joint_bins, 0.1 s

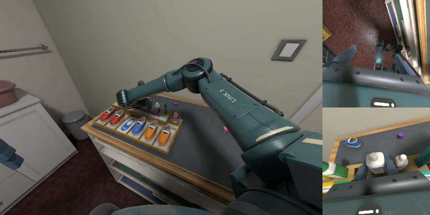R joints 102 12 -123 75 -123 86 117, 642 -193 110, 55 -62 -56, -74 -67 1, 45. L joints 119 61 -88 123 117 -105 66, 330 237 252, 0 0 -100, 0 -100 0, 110. Torso joints 327. Base. Camera 109 -37 461, 73 -35 -59, -43 -90 0

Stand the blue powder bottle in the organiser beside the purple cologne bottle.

126 127 127 127 127 127 129 90 128 128 128 128 128 128 128 255 128 128 128 128
